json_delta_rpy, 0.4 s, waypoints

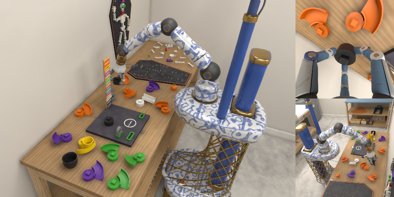R 661 -12 113, 24 -10 -96, -11 99 -13, 49, tips 0 -31 146, 29 17 146, -29 16 146. Base. Camera -29 1229 999, 28 -75 -59, -93 -38 5

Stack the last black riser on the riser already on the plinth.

{"arm": {"position": {"x": -114.4, "y": 120.6, "z": 16.3}, "rotation": {"roll": -0.4, "pitch": 0.6, "yaw": -11.2}, "grip": 0.24, "thumb": {"thumb_x": 0.0, "thumb_y": 26.3, "thumb_z": -11.7}, "index": {"index_x": -33.0, "index_y": -20.0, "index_z": -18.0}, "middle": {"middle_x": 31.5, "middle_y": -18.3, "middle_z": -17.2}}, "base": {"forward": 0.1, "left": 0.1, "turn_left": 0.0}}
